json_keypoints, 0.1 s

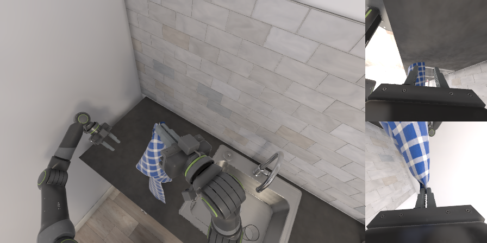R 501 138 862, 30 94 -18, -90 34 28, 4. L 516 487 349, 12 -70 -71, 99 17 0, 40. Camera 313 -25 1267, 49 28 -83, 56 -83 6
{"right": {"points": [464.8, 25.2, 883.2, 511.7, 133.6, 858.8, 490.6, 141.6, 865.5]}, "left": {"points": [502.2, 571.1, 434.0, 546.1, 492.6, 349.0, 486.7, 482.3, 349.3]}}

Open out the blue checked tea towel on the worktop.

{"right": {"points": [464.7, 25.1, 883.2, 512.5, 133.1, 858.7, 489.6, 141.9, 865.9]}, "left": {"points": [502.3, 571.1, 434.3, 546.2, 492.7, 349.2, 486.8, 482.4, 349.5]}}
